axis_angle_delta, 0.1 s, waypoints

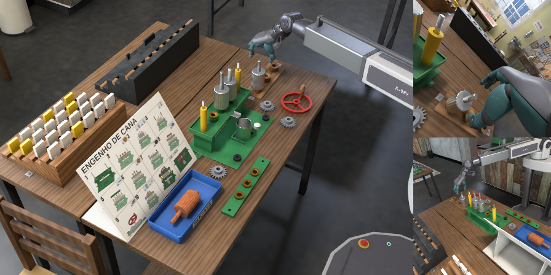R 811 -306 181, 0 -12 -99, 100 -3 0, 70, tips 15 5 122, 24 90 122, 6 90 123, -9 31 78, -18 32 70. Base. Camera 215 1208 1324, 35 -62 -70, -87 -49 0

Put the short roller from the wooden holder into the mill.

position: 0.1 0.1 -0.9; gripper: 7.1; thumb: 0.0 0.0 0.0; index: 0.0 0.1 0.0; middle: 0.0 0.1 0.0; ring: 0.0 0.0 -0.1; little: 0.0 0.0 0.0
base: -0.1 0.0 0.0
